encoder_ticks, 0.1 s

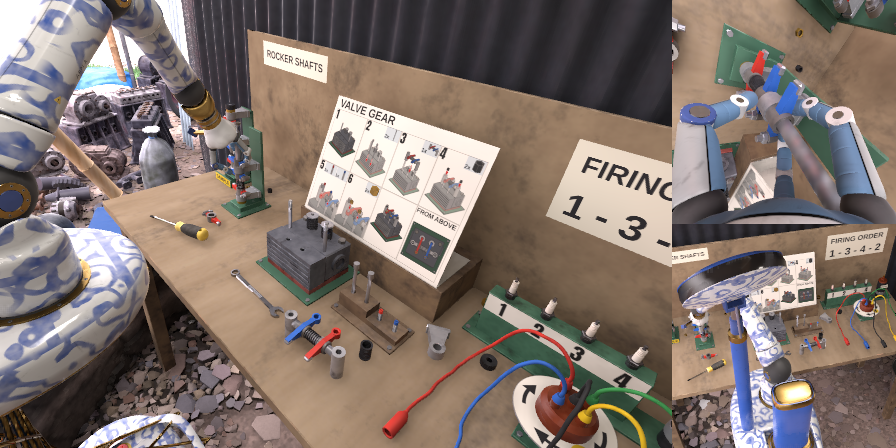R joints -24 40 13 97 -58 26 84, 598 279 156, 51 4 -86, 86 -5 51, 35, tips 0 -42 146, 15 6 145, -15 9 145. Torso joints 588. Base. Camera 85 -620 609, 61 58 -54, 72 -69 7
1774,2506,2193,3154,1388,2346,3001,35,0,-42,146,15,6,145,-15,9,145,588,0,0,2048

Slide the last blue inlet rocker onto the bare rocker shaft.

1773,2505,2194,3157,1389,2347,3002,36,0,-42,146,17,6,145,-17,9,145,588,0,0,2048
